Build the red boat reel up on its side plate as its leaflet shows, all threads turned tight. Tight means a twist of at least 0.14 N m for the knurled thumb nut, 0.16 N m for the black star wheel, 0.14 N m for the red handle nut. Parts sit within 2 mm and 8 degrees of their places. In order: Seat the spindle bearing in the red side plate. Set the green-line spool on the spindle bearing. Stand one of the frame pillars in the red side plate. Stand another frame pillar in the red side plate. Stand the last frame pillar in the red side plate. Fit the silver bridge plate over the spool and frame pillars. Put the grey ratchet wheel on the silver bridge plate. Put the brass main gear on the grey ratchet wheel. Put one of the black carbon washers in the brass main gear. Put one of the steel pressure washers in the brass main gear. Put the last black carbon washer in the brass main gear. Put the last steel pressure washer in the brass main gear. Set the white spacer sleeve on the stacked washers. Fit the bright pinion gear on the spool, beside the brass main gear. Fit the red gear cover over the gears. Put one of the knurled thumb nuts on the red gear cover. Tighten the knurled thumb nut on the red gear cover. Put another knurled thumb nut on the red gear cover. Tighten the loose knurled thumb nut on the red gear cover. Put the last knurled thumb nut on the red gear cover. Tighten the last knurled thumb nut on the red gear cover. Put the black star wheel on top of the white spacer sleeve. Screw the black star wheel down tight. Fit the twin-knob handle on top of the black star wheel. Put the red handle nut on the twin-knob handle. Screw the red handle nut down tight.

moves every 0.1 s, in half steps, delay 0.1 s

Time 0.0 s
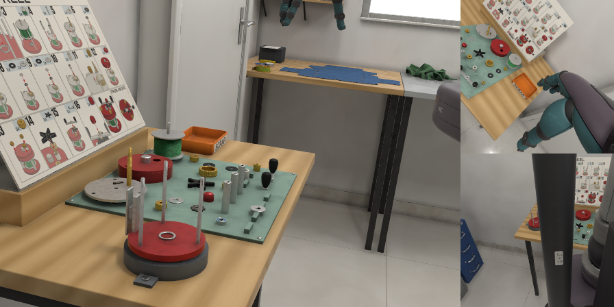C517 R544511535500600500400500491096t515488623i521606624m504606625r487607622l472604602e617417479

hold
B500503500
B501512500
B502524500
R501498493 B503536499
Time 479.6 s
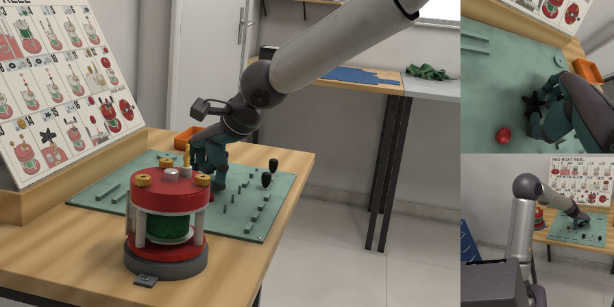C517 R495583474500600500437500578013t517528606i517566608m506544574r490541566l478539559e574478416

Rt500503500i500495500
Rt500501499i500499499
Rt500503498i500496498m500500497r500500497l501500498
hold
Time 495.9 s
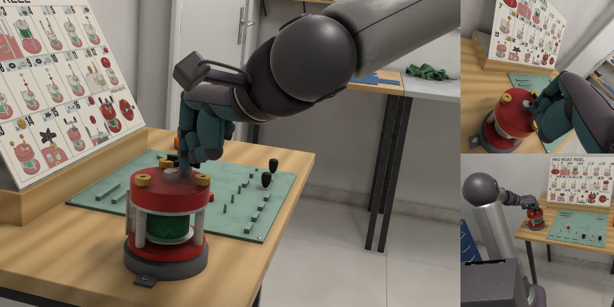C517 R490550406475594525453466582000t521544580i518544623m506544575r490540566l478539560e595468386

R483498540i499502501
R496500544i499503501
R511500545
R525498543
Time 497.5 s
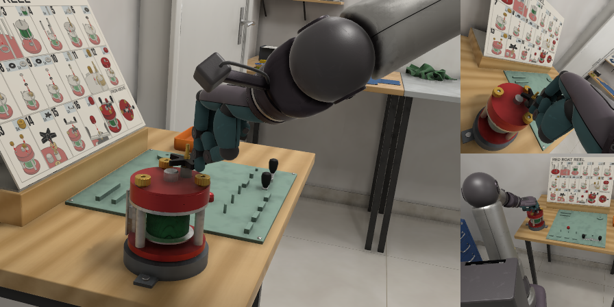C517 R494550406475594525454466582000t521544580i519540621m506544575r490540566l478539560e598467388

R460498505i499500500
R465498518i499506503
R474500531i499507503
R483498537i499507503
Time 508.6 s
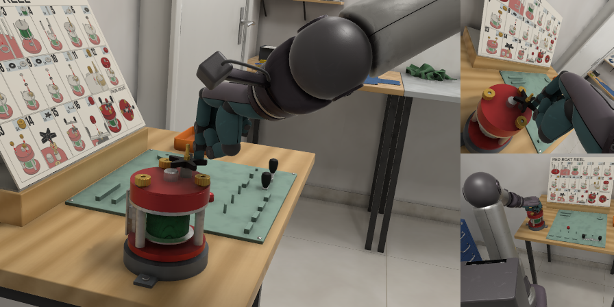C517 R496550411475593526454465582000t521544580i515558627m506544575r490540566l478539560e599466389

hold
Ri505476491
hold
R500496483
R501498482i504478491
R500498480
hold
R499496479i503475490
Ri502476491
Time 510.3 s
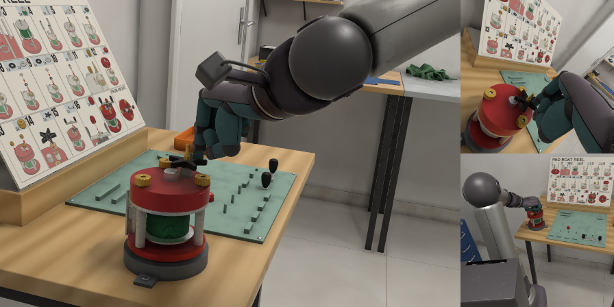C517 R496550411476593526454465582000t521544580i515560627m506544575r490540566l478539560e599466388

R492498469
R489498469
R485498467
R500500497500500500500
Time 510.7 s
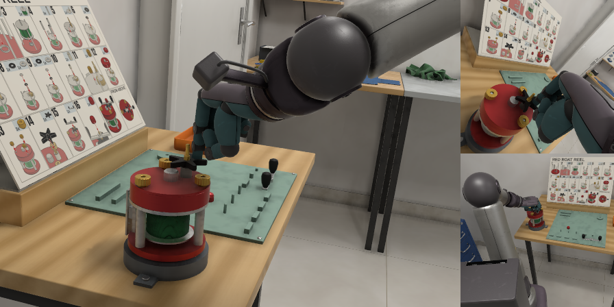C517 R495550410476593526455465582000t521544580i515562628m506544575r490540566l478539560e598467388

Ri505474491
hold
hold
hold
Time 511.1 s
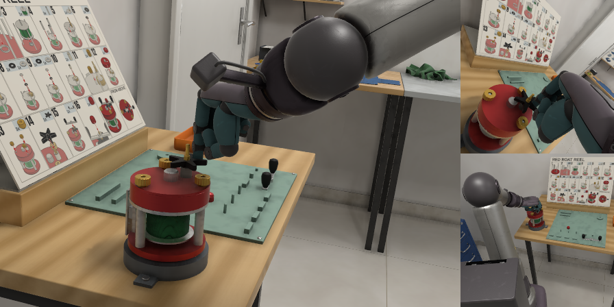C517 R495550411476593527456465583000t521544580i515558627m506544575r490540566l478539560e598467388

R501498487i504477492
hold
R503498486499496501500i504478492
R503500483497492500500
R503500480497490500500
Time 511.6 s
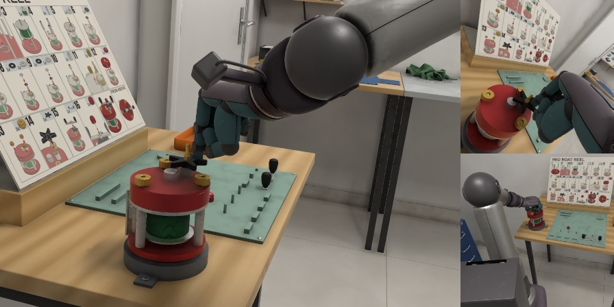C517 R496549411476593527456465583000t521544580i517557627m506544575r490540566l478539560e598467388

hold
R503498480
Ri504477491
R502498479
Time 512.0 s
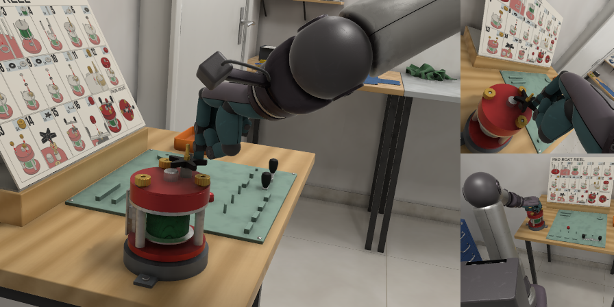C517 R496550411476594526453466581000t521544580i515559627m506544575r490540566l478539560e599466388

hold
R499498479i502475491
hold
hold
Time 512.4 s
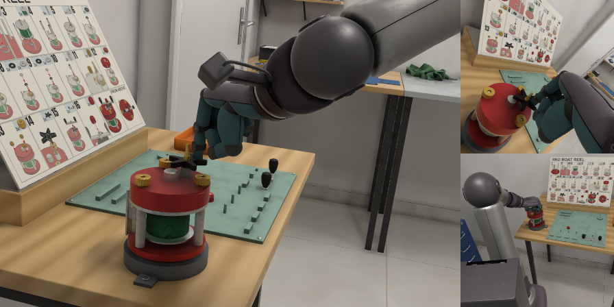C517 R496550411476594526454466582000t521544580i517560628m506544575r490540566l478539560e599466388

Ri505475491
hold
R503498489
R503498494
R501498504i505475491
R500498511499498501500i505475491
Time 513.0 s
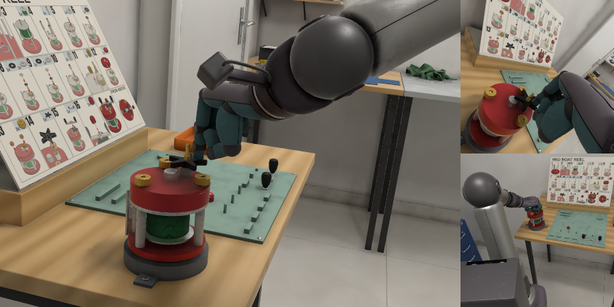C517 R496550411476594526453466581000t521544580i515560627m506544575r490540566l478539560e599466389

R500494511i505475491
R500490506i504480492
R503480500
R503468497i503485494
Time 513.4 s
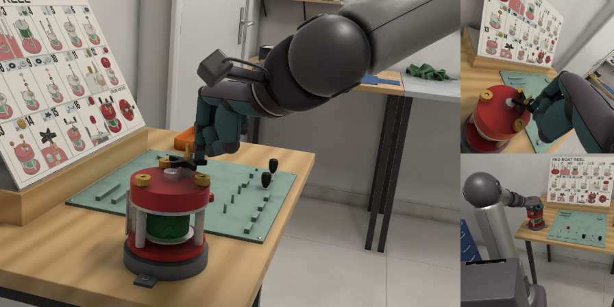C517 R495549413475594525453466581000t521544580i517551625m506544575r490540566l478539560e599466389

R503466494i503485494
R501476499
Ri499503502
Ri499506502
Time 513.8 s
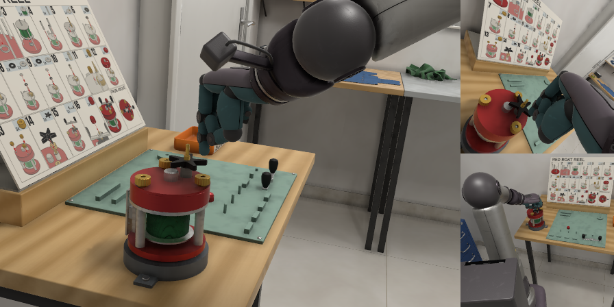C517 R495545412475594525452466581000t521544580i519539621m506544575r490540566l478539560e601465390

Ri499506502
Ri499506502
hold
hold
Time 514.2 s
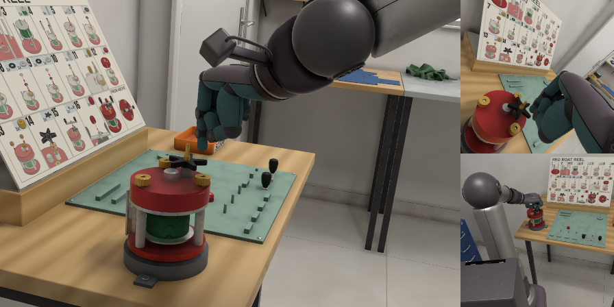C517 R495545412475594525453466581000t521544580i518545623m506544575r490540566l478539560e602465390

Ri500501501
R503498503
hold
hold
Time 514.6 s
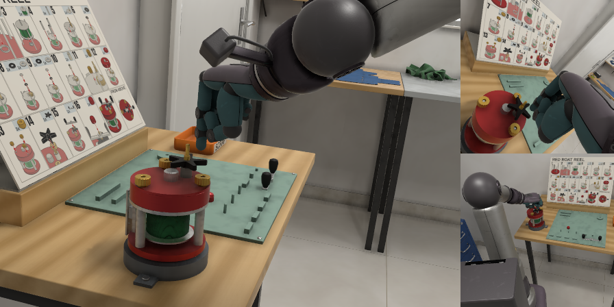C517 R495545412475594525453466581000t521544580i517548625m506544575r490540566l478539560e602465390

Ri499501500
Rt500500511i498512503
Rt497488533i497532504
Rt495461543i498548501l501500500
Rt495449531i500545496
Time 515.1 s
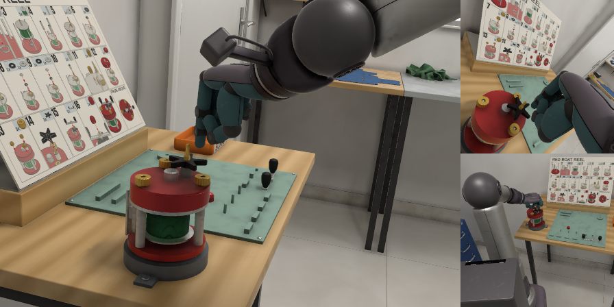C517 R495545413475594525453466581000t520544593i515561628m506544575r490540566l478539560e602465390

Rt497456512
Rt499475499
hold
hold
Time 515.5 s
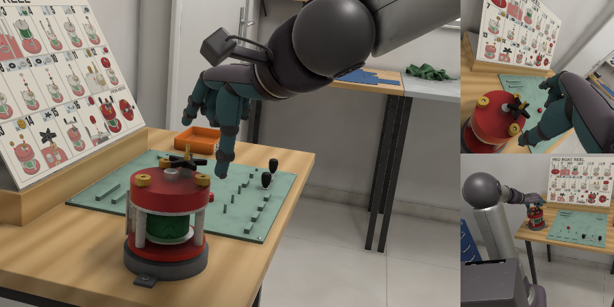C517 R495545412475594525453466581067t515492624i515603625m506544575r490540566l478539560e602465390

hold
R510506524500492497500t500507501i500492501
R518514547497482494500t500511501i500488501
R531524579499472490500t500514501i500488501
R539532599496464487500t500511497i500494499
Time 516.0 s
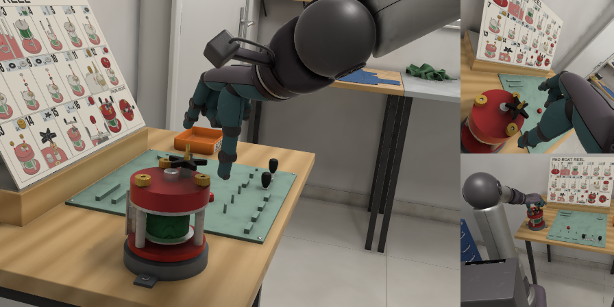C517 R496546415476594524450467580061t515494624i515596627m506544575r490540566l478539560e603465391

R546540615497456486500t500511491i500493490
R549542620497452483500t501513483i500491486
R546540612499456484500i501490483
R541534598500462486500t500511490i501491489
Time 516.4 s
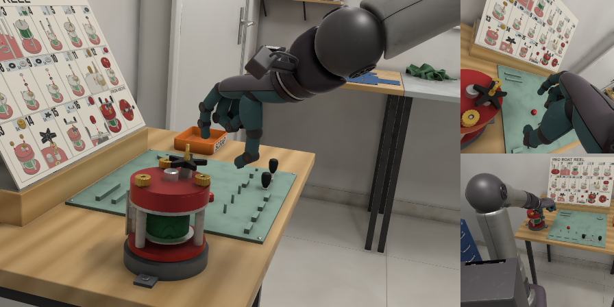C517 R502551430479596517431473567038t516511616i515583618m506544575r490540566l478539560e609464396

R535528586500466489500t500511496i501490495
R529524575500472492500t500506500i500499500
R524518564501476493500t500501499i500498499m500500498r500500498l500501498
R520514554503480494500t500499500i500496500m500500499r500501500l501500500
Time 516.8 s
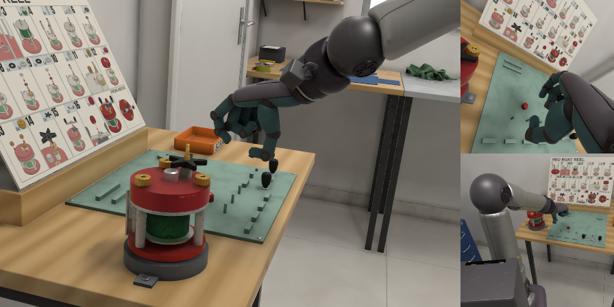C517 R508557444483598513418479553020t516523607i517572608m506544575r490540566l478539560e610463399

R518514550504482496500t501500500i501495500r500501500
R518514547503482494500t501503500i501496500m500500501r500500501
R520514545503482494500t500502499l500500499
R520514548503482494500t500503500i500499500l500501500e510504555
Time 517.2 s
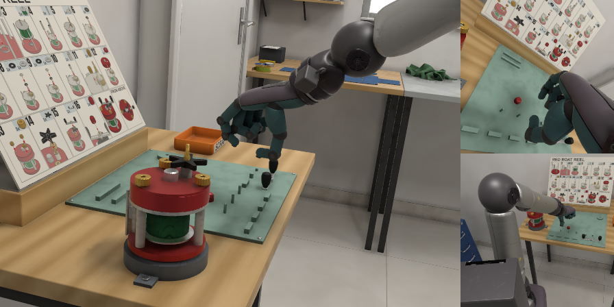C517 R511559452485598513412481544019t517523607i517569608m506544574r490541566l479539560e610464405

R521516552503480494500t500500499i500498500r500500499l500500499e511506562
R522518557503478494500t500501500i499500500r499500500l500500501e512510569
R522520559501476493500i500498499m500500499r500500499l500500499e515512575
R527522567503474492500i500501500m500499500r500500501l500500501
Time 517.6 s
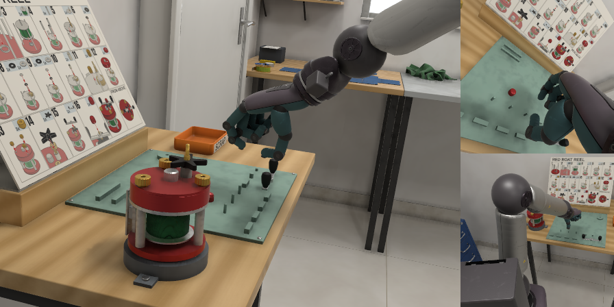C517 R514562460487598512408484535016t517525606i517568608m506544574r490540566l479539559e611464414

R534530585504466490500m500500501
R539536602509460489500m500500501
R542538608509458489500e532544618
R541536598509462492500l500500499
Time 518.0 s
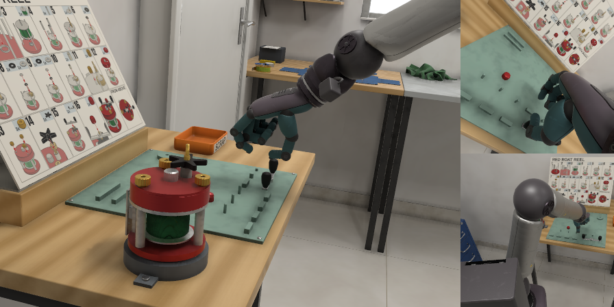C517 R519567471491599513403488519015t517526606i517568607m506543575r490540567l479539560e615468429

R532530575507470493500r500500499
R525524554506478494500
R514514531
hold
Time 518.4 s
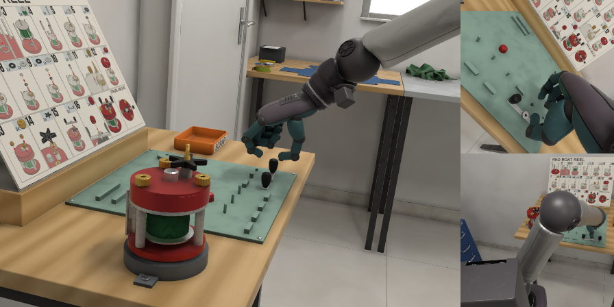C517 R524572485493599515400492501015t517526606i517569608m506543575r490540566l478539559e619474442

R503502506
hold
hold
hold
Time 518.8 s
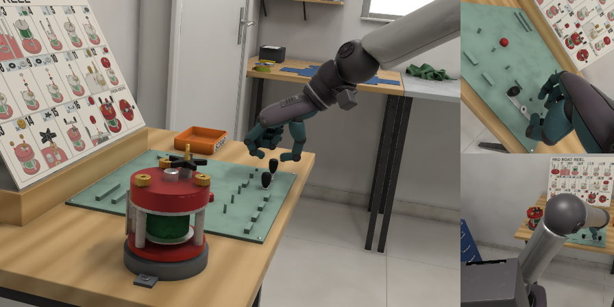C517 R525573487493599516400493498015t517526606i517569608m506543575r490540566l478539559e619475444

hold
hold
R501498496
R500498494
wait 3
R501518499
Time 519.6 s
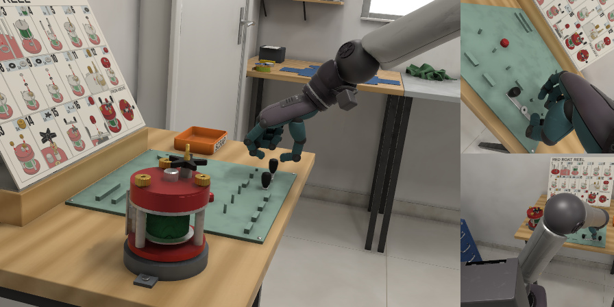C517 R525573486493599516400493498015t517526606i517569608m506543575r490540566l478539559e619475444

R501534499
R500550497500498500500
R499554499
R499548499
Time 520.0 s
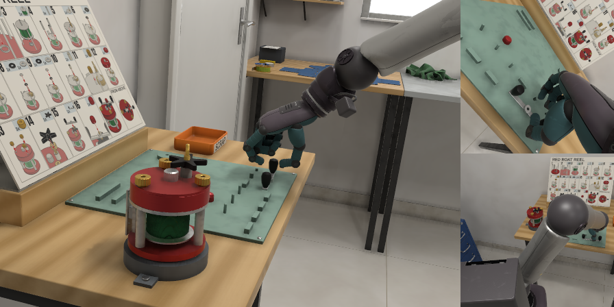C517 R525577486493599515400493498015t517526606i517569608m506543575r490540566l478539559e618477446

R500538497
hold
R501512499
hold
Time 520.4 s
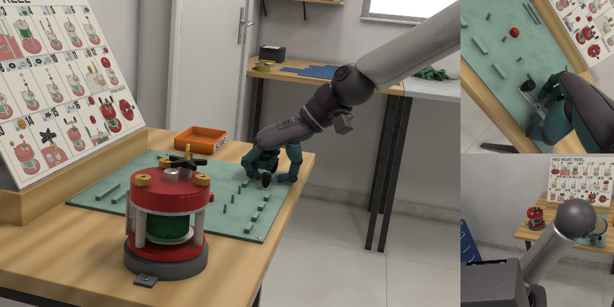C517 R524583486493599515400493497015t517526606i517569608m506543575r490540566l478539559e618480451

Rt501504501i501495500
hold
Ri500495500
Ri500495500
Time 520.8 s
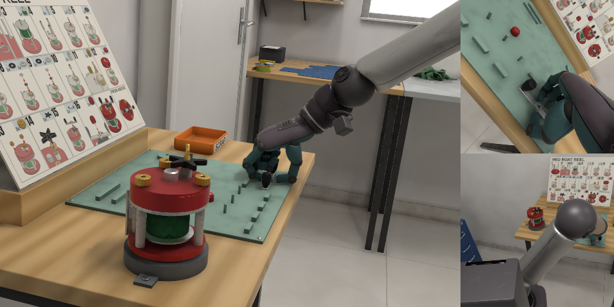C517 R525583486493599516400493497011t517529606i518564608m506543575r490540566l478539559e618480451

Rt500502500i500495500
Ri500495500
Rt500503501i500495500
Rt500503501i500495500
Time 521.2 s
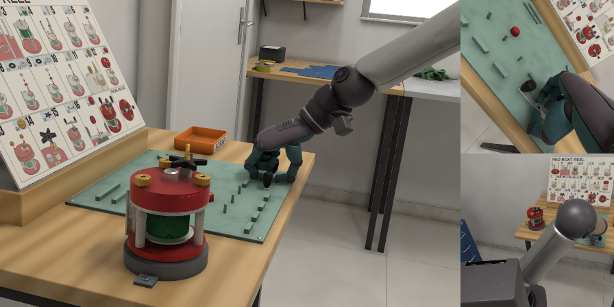C517 R524584486493599516400493497006t517531605i518559608m506543575r490540566l478539559e618480451

R501502499t501500501i500499500
Rt501502499i501498498m500500498r500500499
Rt501504498i501496497m500500497r500500497l501500497
Rm500500497
Ri500495498m500500497r500500497
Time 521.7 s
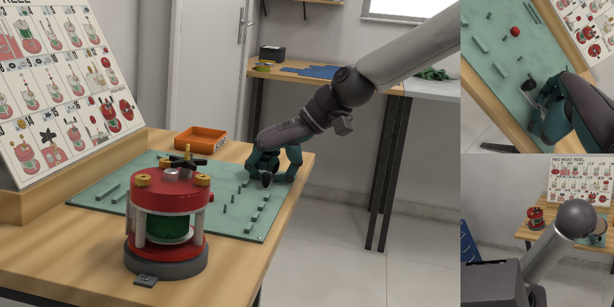C517 R524584486493599516400493497004t518533605i519559607m506544572r490540564l479539558e618480451

Rm500500497r500500497l501501497
hold
Rm500500497r500500497
Rm500500497r500501497l500500498
hold
